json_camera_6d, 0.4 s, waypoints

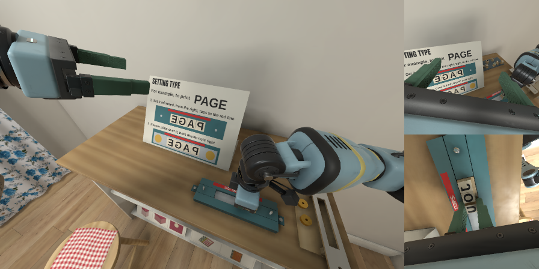R 118 199 407, 1 74 67, -35 63 -69, 19. L -133 -111 245, 73 -17 67, 61 60 -52, 110. Base. Camera 1274, 0 -75 -66
{"right": {"position": [0.118, 0.199, 0.407], "rotation": [0.935, 0.232, -0.268, -0.355, 0.631, -0.690], "gripper": 0.019}, "left": {"position": [-0.133, -0.111, 0.245], "rotation": [0.313, -0.785, -0.535, 0.612, 0.597, -0.518], "gripper": 0.110}, "base": [0.000, 0.000, 0.000]}

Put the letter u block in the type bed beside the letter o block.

{"right": {"position": [0.118, 0.200, 0.406], "rotation": [0.935, 0.231, -0.269, -0.355, 0.631, -0.689], "gripper": 0.034}, "left": {"position": [-0.133, -0.111, 0.245], "rotation": [0.313, -0.785, -0.535, 0.612, 0.597, -0.518], "gripper": 0.110}, "base": [0.000, 0.000, 0.000]}
